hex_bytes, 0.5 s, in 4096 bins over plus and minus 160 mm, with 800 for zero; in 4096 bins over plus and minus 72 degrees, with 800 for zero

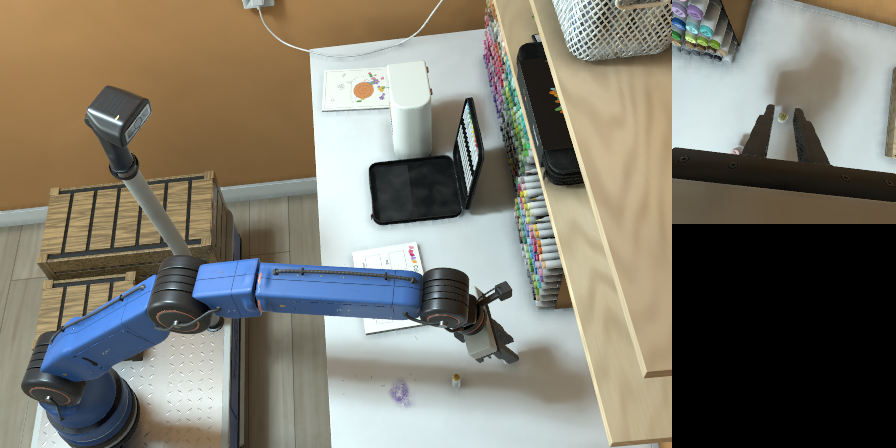R 194 1488 733, 47 88 5, 13 -1 -99, 30. Camera 1544, -8 81 58, 99 10 0

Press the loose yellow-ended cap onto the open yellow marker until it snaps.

80D7F8842800800800C4A
